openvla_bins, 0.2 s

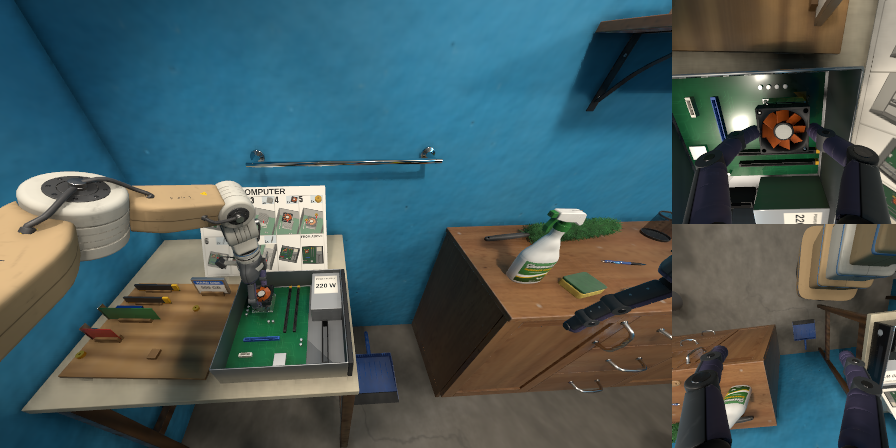R 393 138 292, 0 80 60, -99 -7 9, 126, tips 0 -74 146, 0 74 147. L -214 197 641, 1 80 60, -5 -60 80, 53, tips 0 35 146, 0 -35 146. Base. Camera 1396, 0 -80 -61

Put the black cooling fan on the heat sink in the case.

128 128 128 128 128 128 255 128 128 128 128 128 128 128 131 130 128 128 128 78 128 128 128 128 128 128 128 128 128
